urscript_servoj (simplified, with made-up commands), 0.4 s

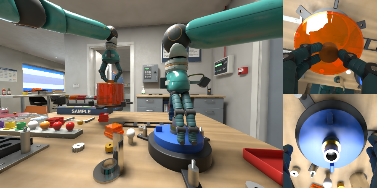R joints 114 37 -74 94 94 -92 -110, 469 14 72, 1 -2 -100, -98 -22 -1, 126, tips 0 -75 145, 12 74 146, -12 74 146. L joints 125 66 -84 57 -75 103 -48, 609 332 226, 0 0 -100, 37 -93 0, 25, tips 0 21 145, 12 -20 146, -12 -22 146. Torso joints 414. Base. Camera 186 28 164, 95 31 -3, 31 -95 0
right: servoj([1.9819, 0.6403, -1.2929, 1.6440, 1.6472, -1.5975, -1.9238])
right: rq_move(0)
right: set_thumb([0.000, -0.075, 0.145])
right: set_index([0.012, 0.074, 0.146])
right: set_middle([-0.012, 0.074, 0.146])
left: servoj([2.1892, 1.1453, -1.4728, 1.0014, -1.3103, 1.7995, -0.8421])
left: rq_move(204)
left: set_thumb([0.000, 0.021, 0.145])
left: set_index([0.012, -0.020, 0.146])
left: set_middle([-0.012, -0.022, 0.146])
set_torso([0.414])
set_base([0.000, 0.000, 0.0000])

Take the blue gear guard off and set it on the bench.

right: servoj([1.9471, 0.6315, -1.3110, 1.6535, 1.6108, -1.5705, -1.9156])
right: set_middle([-0.012, 0.073, 0.146])
left: servoj([2.1905, 1.1453, -1.4725, 1.0012, -1.3103, 1.8011, -0.8419])
left: rq_move(234)
left: set_thumb([0.000, 0.002, 0.138])
left: set_index([0.012, -0.004, 0.140])
left: set_middle([-0.012, -0.005, 0.140])
set_base([0.000, 0.000, 0.0001])
